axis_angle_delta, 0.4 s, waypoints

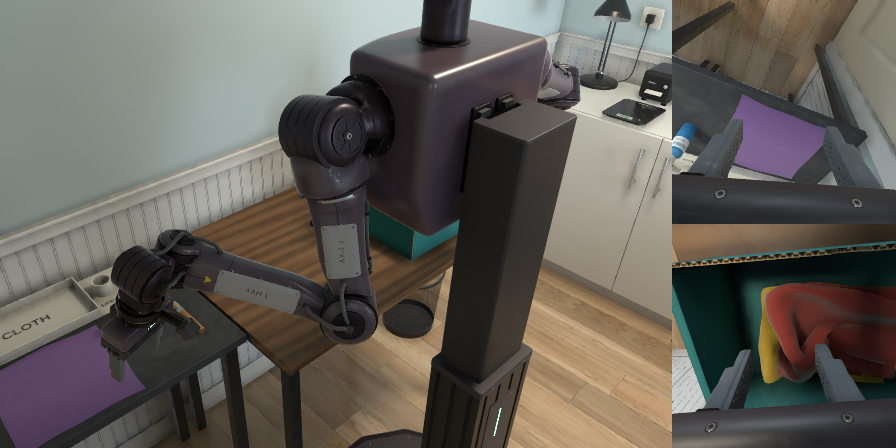R 381 -457 856, 7 -15 -99, 1 99 -15, 55. L 235 501 990, 27 10 -96, -35 94 -1, 72. Base. Camera -505 721 1720, 62 -56 -55, -67 -74 0

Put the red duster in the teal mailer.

right position: -0.4 -0.1 -3.1; rotation: 0.22 -0.98 -0.03 0.3; gripper: 4.4
left position: 0.0 0.0 0.0
base: 0.0 0.0 0.0
